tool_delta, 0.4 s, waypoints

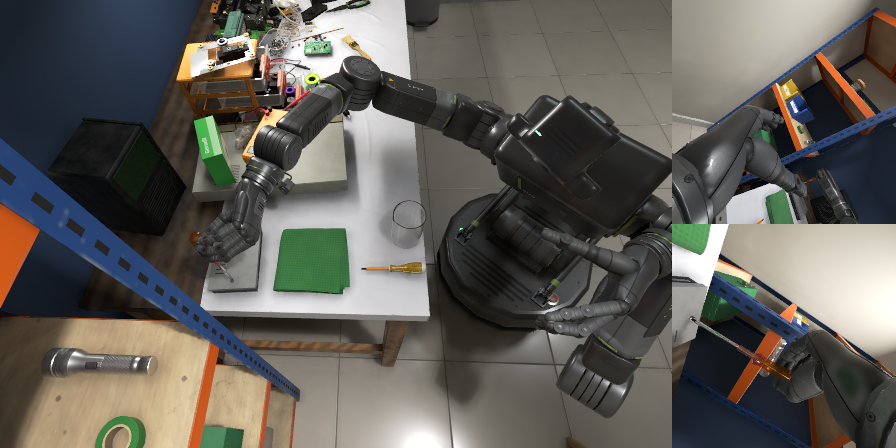R -274 583 309, -90 19 -40, 42 9 -90, 15, tips 15 31 124, 21 61 126, 4 61 125, -13 61 122, -28 57 110. L 252 482 194, -98 -5 22, 22 -8 97, 96, tips 15 12 123, 21 -106 124, 4 -106 125, -13 -107 122, -28 -104 102. Camera 1530, -6 86 51, 100 7 0

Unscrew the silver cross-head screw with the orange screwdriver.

R503496500457496491486t500541479i499471486m501489495r501492497 L500500500
